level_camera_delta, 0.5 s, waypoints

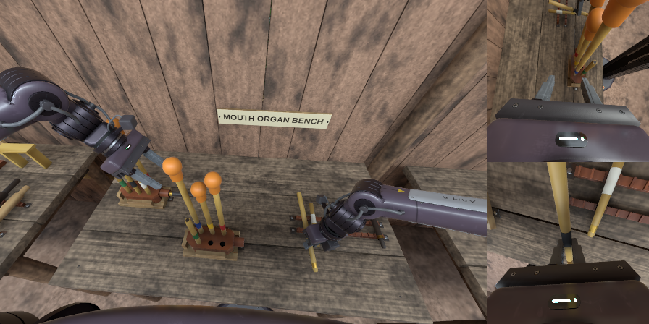R 221 660 208, -19 98 -2, 96 19 21, 15. L -219 411 306, 59 81 -8, -12 -1 -99, 52. Base. Camera 733, 0 76 65, 100 0 0

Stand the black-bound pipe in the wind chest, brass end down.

R352478445551463527485 L500500500 B500500500
